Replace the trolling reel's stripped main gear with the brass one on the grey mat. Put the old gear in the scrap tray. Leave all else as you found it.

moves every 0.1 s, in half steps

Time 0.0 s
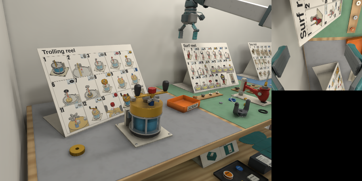C518 R574510518500600500549500413096e589461500

hold
B505500500
B517500500
B532500500
B545500500
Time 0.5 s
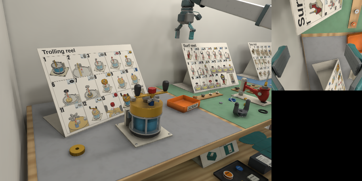C518 R566510514500600500549500413096e583461496

B553500500
B554500500
B550500500
B541500500
B528500500
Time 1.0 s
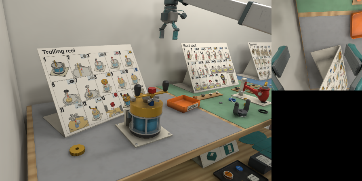C518 R543510500500600500549500413096e559461483

B512500500
hold
hold
hold
hold
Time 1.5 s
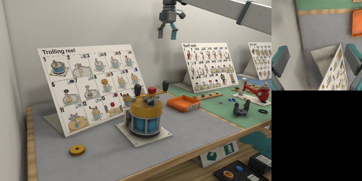C518 R542510500500600500549500413096e557461481

hold
hold
R499500494500502500500
R497500486500506500500
R496500461500514500500
R493500435500524500500
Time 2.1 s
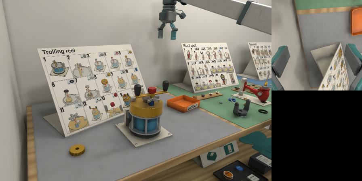C518 R541510497500600500546500411096e557461479

R489500408500534500500
R487500392500540500500
R488500386500542500500
R486500384500544500500
R486500384500544500500
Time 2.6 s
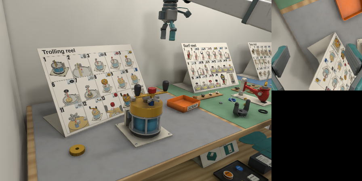C518 R539510475500600500519500402096e555461458

R486500382500544500500
R486500382498544500500
R488500382498544500500
R486500382498544500500
R486500382500544500500
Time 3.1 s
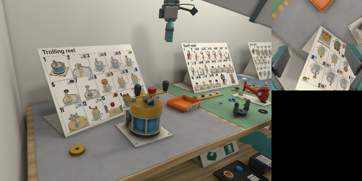C518 R536510449500600500486500401096e553462434

R486500384500544500500
R486500384500544500500
R486500382498544500500
R486500382498544500500
R488500382498544502500
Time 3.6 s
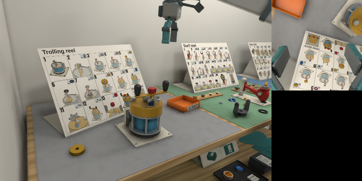C518 R532510424501600500454500411096e552462411

R488500384500544502500
R486500382500544500500
R486504382500544500500
R486516384498544500500
R488530386498542500500
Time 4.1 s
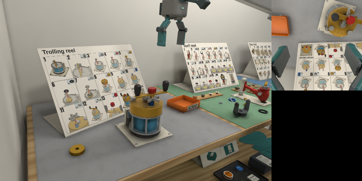C518 R529511398500600501427501431096e550463388

R489544394498540500500
R489552408500534500500
R493546435500524500500
R494532459500516500500
R498518480
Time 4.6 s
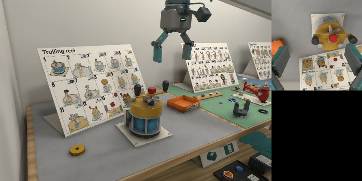C518 R527520380501600501413501450096e549472372

R499508492
hold
hold
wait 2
R498500500498506502460
R494500501498516502460
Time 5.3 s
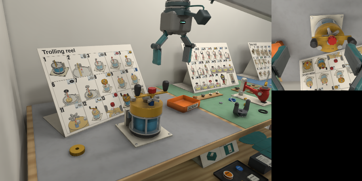C518 R527521379500600500412500452096e549473372

R486500503500540502460
R478500504500568500460
R470500503500596500460
R463500504500614500470
R459500506500624500500
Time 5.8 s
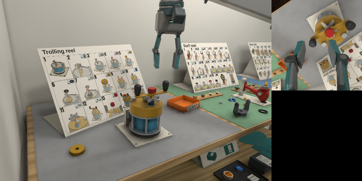C518 R522521380500600500400500503035e544472373

R459504506500630500500
R463522504500630500500
R470544503500630500500
R480564502500630500500
R490570501500626500500
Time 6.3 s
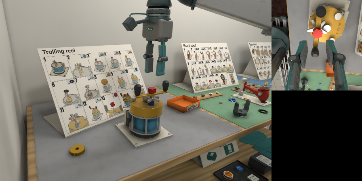C518 R514527381500600500446500584034e537478374

R496562502500608500500
R500550500500586500500
R500536500500554502500
R500526500500530502500
R500518500
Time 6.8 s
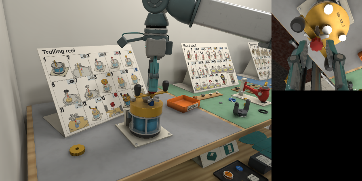C518 R514538381500600500502500600034e537487374

R500512500
R500508500
hold
hold
hold
R500500500500500500481
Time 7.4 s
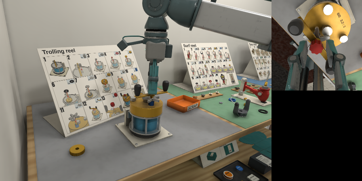C518 R514540381500600500503500600034e537488374

hold
hold
hold
hold
hold
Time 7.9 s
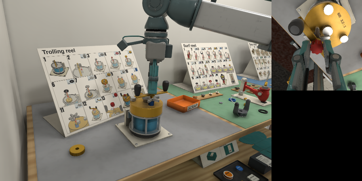C518 R514540381500600500503500600024e537488374

R500500502502492500500
R500500502502454498500
R500500502502412498500
R500500500500380500500
R500500500500366500500
